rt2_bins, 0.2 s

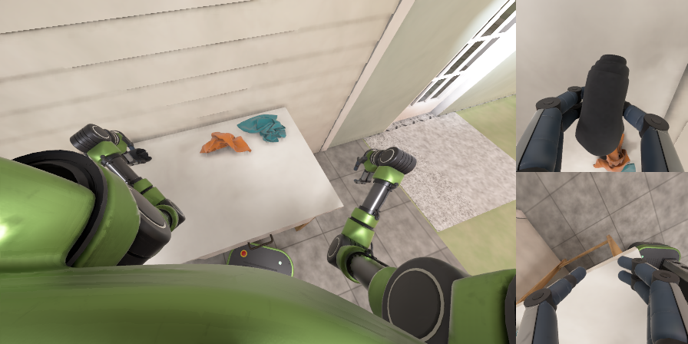R 561 -348 946, 0 0 -100, -99 -15 0, 45, tips 0 -32 145, 12 31 147, -12 31 147. L 392 657 987, 2 1 -100, 86 50 2, 18, tips 0 18 145, 12 -18 146, -12 -18 146. Base. Camera 98 16 1645, 47 11 -88, 22 -97 0

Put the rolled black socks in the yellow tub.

0 128 128 128 128 128 128 164 128 128 128 128 128 128 128 128 128 128 128 128 128 128 128 248 128 128 128 128 128 128 128 128 128 127 130 128
